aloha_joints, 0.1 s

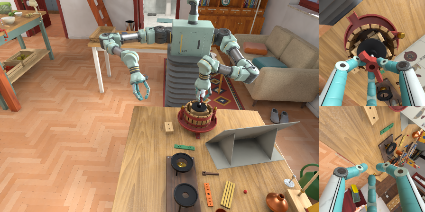R joints 79 77 -86 126 82 -57 41, 491 -300 258, 55 32 -77, 66 39 64, 24, tips 0 -20 146, 17 10 146, -17 10 147. L joints 73 21 -73 112 130 -137 47, 423 57 224, -1 2 -100, 4 100 2, 21, tips 0 20 145, 17 -10 145, -13 -9 145. Torso joints 423. Base. Camera 1449 -179 940, -79 -2 -61, -4 100 3
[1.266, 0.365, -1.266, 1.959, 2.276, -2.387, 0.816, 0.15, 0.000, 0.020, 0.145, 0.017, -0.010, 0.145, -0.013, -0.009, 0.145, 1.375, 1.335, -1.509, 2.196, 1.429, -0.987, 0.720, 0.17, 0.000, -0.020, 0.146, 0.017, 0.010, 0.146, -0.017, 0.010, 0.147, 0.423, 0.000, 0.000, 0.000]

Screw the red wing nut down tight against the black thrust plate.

[1.254, 0.368, -1.260, 1.962, 2.274, -2.396, 0.819, 0.05, 0.000, -0.008, 0.128, -0.012, 0.011, 0.122, 0.016, 0.008, 0.122, 1.376, 1.336, -1.508, 2.197, 1.432, -0.989, 0.721, 0.17, 0.000, -0.019, 0.146, 0.017, 0.010, 0.146, -0.017, 0.010, 0.147, 0.422, 0.000, 0.000, 0.000]
